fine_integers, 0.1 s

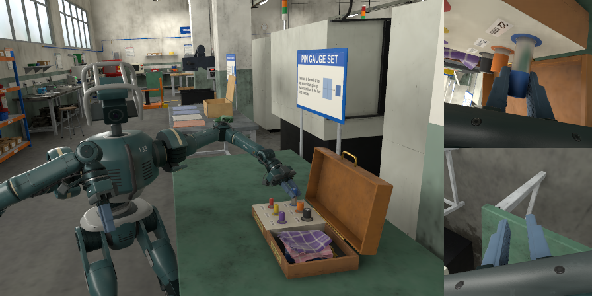R 453 -181 204, 43 1 -90, -90 0 -43, 22. L 425 549 93, 83 -1 -56, 2 100 1, 21. Base. Camera 1327 -395 634, -80 54 -26, 57 82 -5
45302,-18114,20440,-19738,19682,-4391,2176,42537,54899,9254,260,21677,54,2119,0,0,0

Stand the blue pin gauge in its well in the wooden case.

45295,-18115,20441,-19740,19681,-4394,2176,42537,54899,8756,258,21686,57,0,-15,-1,-1
